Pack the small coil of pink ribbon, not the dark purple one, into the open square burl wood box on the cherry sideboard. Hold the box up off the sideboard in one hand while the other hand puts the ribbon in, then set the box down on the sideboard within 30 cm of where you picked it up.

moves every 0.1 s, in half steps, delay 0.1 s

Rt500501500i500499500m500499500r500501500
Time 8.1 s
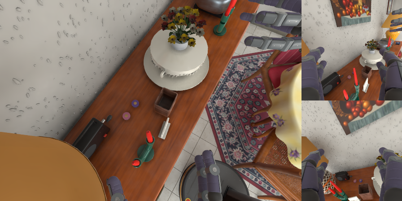C569 R555568324406507532532543585151t522413676i522587676m478587676r478413676e673654299 L502581244473513596596516524151t522588676i522412676m478412676r478588676e517642100

R488514497500498496500t500509500i500491500m500491500r500509500 L502500502498500500500
R469536493501494490500t500512500i500488500m500488500r500512500 L506500505494498497500
R451556491502492484500t500511500i500489500m500489500r500511500 L507502509492498495500
R439570490502490480500t500507499i500490499m500490499r500510499 L509504513490498495500
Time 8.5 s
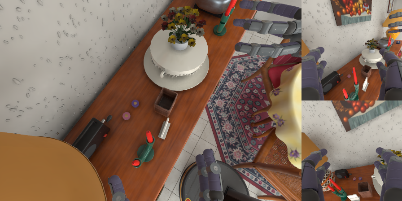C569 R549575323405513529532540586132t522424676i522575676m478575676r478425676e674652300 L503581245473516595596516525151t522588676i522412676m478412676r478588676e515640102

R435576488502488478500t500505500i500489500m500489500r500511500 L509502513490498495500
R435578488504486480500t500505500i500489500m500489500r500511500 L509502513488498495500
R435578486504486480500t500506500i500488500m500488500r500512500 L509502513488500495500
R433578485504486480500t500508500i500489500m500489500r500511500 L511502511488500495500
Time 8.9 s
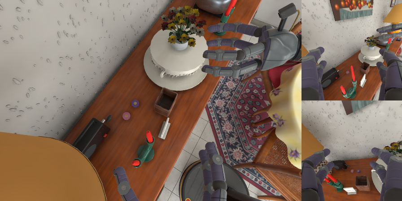C569 R534593320406528520529533590111t522432676i522562676m478562676r478438676e675646304 L505582248473525593596514525151t522588676i522412676m478412676r478588676e510636108

R433578487506484482500t500508500i500489500m500489500r500511500e482474524 L511502511488498495500
R433576487506484482500t500509500i500488500m500488500r500512500e474482524 L509502513490498495500
R433578487506486482500t500509500i500495500m500495500r500505500e466486523 L509504513490498495500
R433578487506486484500t500509500i500495500m500495500r500505500e458492518 L509504513488498495500
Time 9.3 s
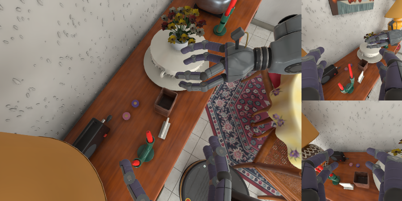C569 R521609317409539512524526594090t522441676i522550676m478550676r478450676e671642308 L507583250472532591596512525151t522588676i522412676m478412676r478588676e507634113

R435578486505484486500t500509500e451506509 L509502511488498495500
R435578486507484487500t500498500i500497500m500497500r500503500e443516504 L511502511488498495500
R433578485508484485500t500505500i500487499m500487499r500513499e438520502 L511502513490498495500
R433578485508484485500i500499500m500499500r500501500e434520498 L509502513490498495500
